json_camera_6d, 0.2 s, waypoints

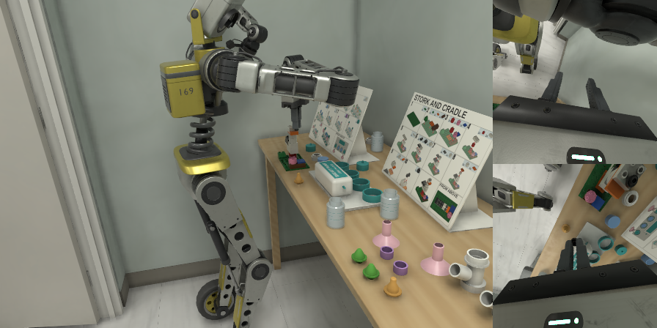R 178 -139 1291, 9 93 36, 60 -34 72, 7. L -66 -341 1462, -51 70 49, -24 -67 70, 46. Base. Camera 552, -9 -93 -36
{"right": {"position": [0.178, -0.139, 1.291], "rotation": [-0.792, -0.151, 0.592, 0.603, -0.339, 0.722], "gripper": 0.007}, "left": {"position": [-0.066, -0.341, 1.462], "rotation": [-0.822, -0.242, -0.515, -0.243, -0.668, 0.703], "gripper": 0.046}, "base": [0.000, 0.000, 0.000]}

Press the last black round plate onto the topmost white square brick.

{"right": {"position": [0.178, -0.139, 1.291], "rotation": [-0.792, -0.150, 0.591, 0.603, -0.339, 0.722], "gripper": 0.000}, "left": {"position": [-0.066, -0.341, 1.462], "rotation": [-0.823, -0.242, -0.515, -0.243, -0.668, 0.703], "gripper": 0.046}, "base": [0.000, 0.000, 0.018]}
